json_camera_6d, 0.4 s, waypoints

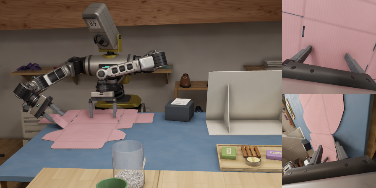R -388 112 1621, 79 61 6, -60 76 26, 42. L -192 108 1747, 2 100 4, -99 1 13, 109. Base. Camera 537, -4 -97 -24
{"right": {"position": [-0.388, 0.112, 1.621], "rotation": [-0.110, 0.238, -0.965, -0.598, 0.760, 0.256], "gripper": 0.042}, "left": {"position": [-0.192, 0.108, 1.747], "rotation": [-0.133, 0.037, -0.990, -0.991, 0.011, 0.133], "gripper": 0.109}, "base": [0.000, 0.000, 0.000]}

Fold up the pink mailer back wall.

{"right": {"position": [-0.366, 0.114, 1.618], "rotation": [-0.105, 0.240, -0.965, -0.898, 0.395, 0.195], "gripper": 0.036}, "left": {"position": [-0.191, 0.118, 1.749], "rotation": [-0.135, 0.041, -0.990, -0.990, 0.036, 0.136], "gripper": 0.110}, "base": [0.000, 0.000, 0.000]}
